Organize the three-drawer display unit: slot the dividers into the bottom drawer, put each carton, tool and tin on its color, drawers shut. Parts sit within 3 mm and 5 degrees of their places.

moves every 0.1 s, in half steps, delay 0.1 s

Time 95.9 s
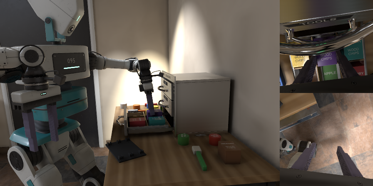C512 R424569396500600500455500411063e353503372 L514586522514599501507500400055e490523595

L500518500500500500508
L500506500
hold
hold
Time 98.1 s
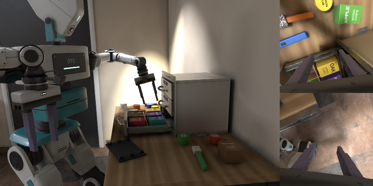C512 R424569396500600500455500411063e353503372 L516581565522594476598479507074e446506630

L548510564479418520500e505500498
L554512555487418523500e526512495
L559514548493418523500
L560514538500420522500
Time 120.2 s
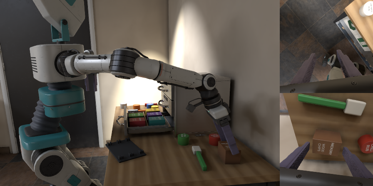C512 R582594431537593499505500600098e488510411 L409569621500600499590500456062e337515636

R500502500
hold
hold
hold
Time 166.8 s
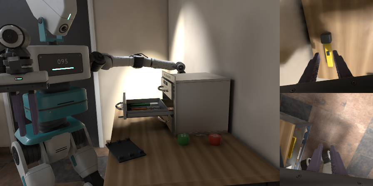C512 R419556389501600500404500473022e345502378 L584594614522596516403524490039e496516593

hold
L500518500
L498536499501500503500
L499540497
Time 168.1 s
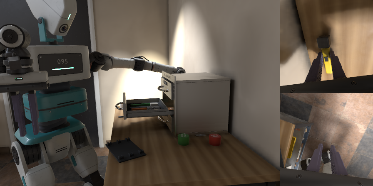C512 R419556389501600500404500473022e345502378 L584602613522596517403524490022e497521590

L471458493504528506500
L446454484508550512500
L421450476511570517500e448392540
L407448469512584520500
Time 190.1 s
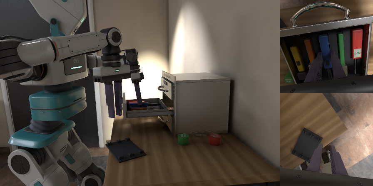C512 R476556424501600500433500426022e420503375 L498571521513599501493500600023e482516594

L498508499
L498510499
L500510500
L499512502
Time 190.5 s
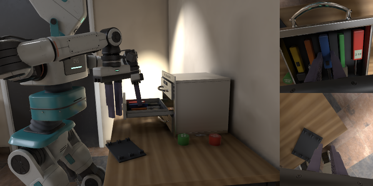C512 R476556424501600500433500426022e420503375 L498573521514599502492500600023e482517594

L499512502498500499510
L500510500498500499508
hold
hold
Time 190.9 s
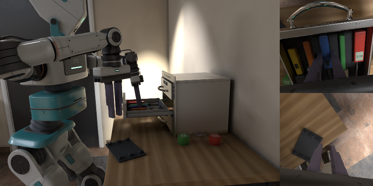C512 R476556424501600500433500426022e420503375 L498575521514599501492500600023e482518595

L500500500
hold
hold
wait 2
L496474499500502500500
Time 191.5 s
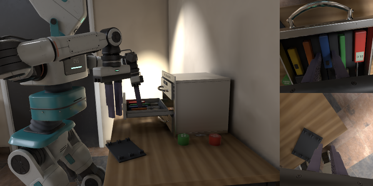C512 R476556424501600500433500426022e420503375 L498576521514599501492500600031e482518595

L488448498503508499503
L469426497504534500500e504452495
L453418495506564500500e499436502
L439430496510578502500e497432501
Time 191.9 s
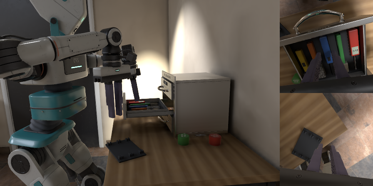C512 R476556424501600500433501426022e420502375 L493563521515599500510498599031e482513594

L431450495512584502500e496438494
L423470494513586501500
L417488494513588501500
L421510493514588503500
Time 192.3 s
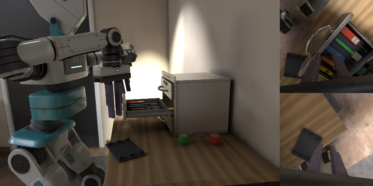C512 R476556424501600500433500426022e420502375 L477554520515599499567490573034e482500593

L433526496514584503500
L454546497512574502500
L477560498510560502500
L496570499506540500500
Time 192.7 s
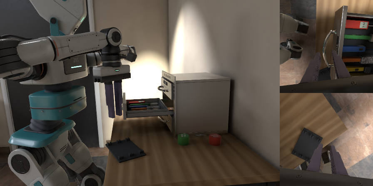C512 R476556424501600500433500426022e420502375 L465561519514599500597486522034e484503588

L504572500504520501500
L506556502502508501500
L506534502500502500466e497516507
L503516499e499500504
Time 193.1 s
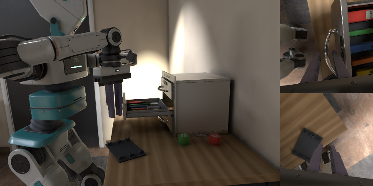C512 R476556424501600500433500426022e420502375 L466574519514599501599486506034e485512587

Le500500500
L501500498
L500500500
hold
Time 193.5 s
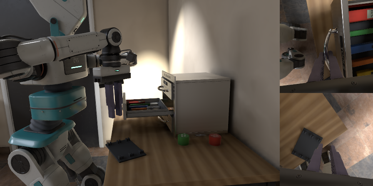C512 R476556424501600500433500426022e420502375 L466575519514599501599486507014e485513588

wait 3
L521500502500500494500
L547500505501500487500
L581500507502500477500
L602500509503500471500
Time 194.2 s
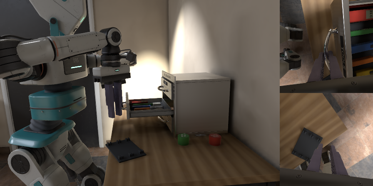C512 R476556424501600500433501426022e420502375 L472575519520598501598480507014e484512589

L614498510502500467500
L617498508502500467500
L617496508502500467500e495494513
Re500498500 L612496509504500467500e496494509
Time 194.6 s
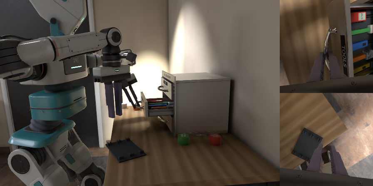C512 R476556424501600500433501426022e420502375 L497575521542591503591458507014e483512593

L598496508503500471500e499500504
L577496506502500477500e499500502
L556496504500500483500e499502502
L540498502501500487500
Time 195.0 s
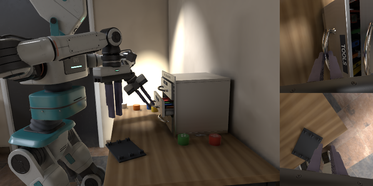C512 R476556424501600500433500426022e420502375 L516575522558581504581442506013e482512594

L527498502501500492500
L519498501500500494500
L517498500500500494500
L517498500500500494500
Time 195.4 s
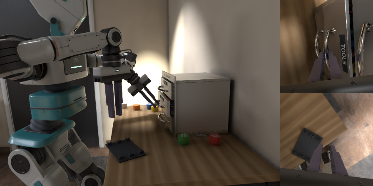C512 R476556424501600500433500426022e420502375 L522575523563578504578437506013e482512594

L515498501500500494500
L506498500
L498500499501500498500
L504498500501500498521
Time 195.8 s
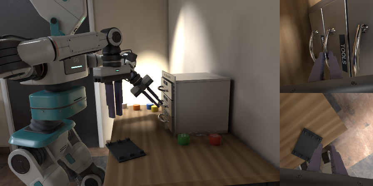C512 R476556424501600500433500426022e420502375 L526575523566575504575434505013e482513595

L504498500501500498500
hold
hold
L500502500
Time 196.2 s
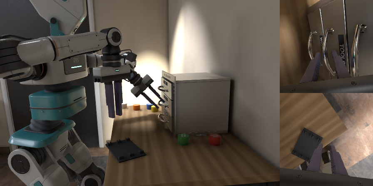C512 R476556424501600500433500426022e420502375 L527574523567574505574433505034e482513594

hold
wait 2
L481482499
L465462497
L450442496500500506500
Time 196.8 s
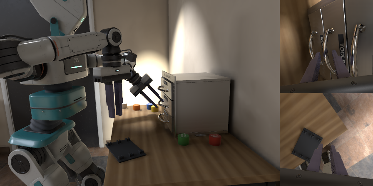C512 R476556424501600500433500426022e420502375 L524572523567574504574433505034e482512594

L441432497499500515500
L451426498498500523500
L470424499499498530500
L498430499498498533500
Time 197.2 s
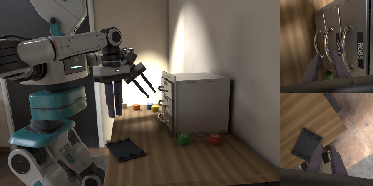C512 R476556424501600500433500426022e420502375 L514557522557582503582443506034e481505595

L522440500498500533500
L537462504498500527500
L542486503497500518500
L540518502498500510500
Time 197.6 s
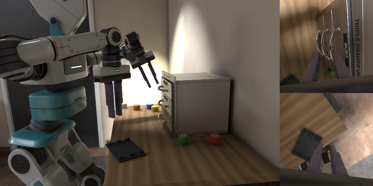C512 R476556424501600500433500426022e420502375 L519546523538593502592462507034e481499594

L532538501500500504500
L521540502
L512528502500500500466
L506514500
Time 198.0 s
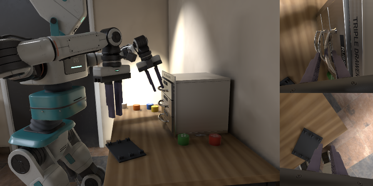C512 R476556424501600500433500426022e420502375 L525553523534594503594466507034e482502593

L503506499
hold
hold
hold
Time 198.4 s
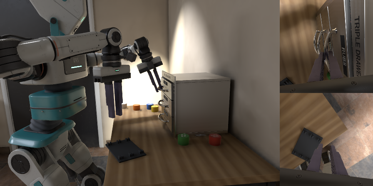C512 R476556424501600500433500426022e420502375 L525554523534594502594466507014e482503593

hold
L487500499e497490503
L470500499499500502500e496490505
L449500498500502506500
L425502495499502513500
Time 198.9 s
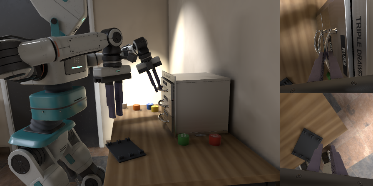C512 R477557423500600500433500426022e420502375 L524554523535594502593465507014e482502594

L400502494501502515500
L393502493501500515500
L385502492500500517500
L380502490499502519500
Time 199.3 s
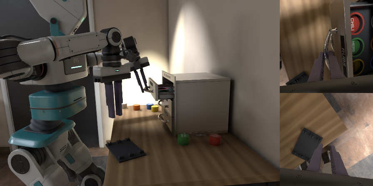C512 R476556424501600500433500426022e420502375 L503554521526596501596474508014e481501595

L380502490499502519500
L385502492500502517500
L400502494501500515500e506488485
L417502494499500513500
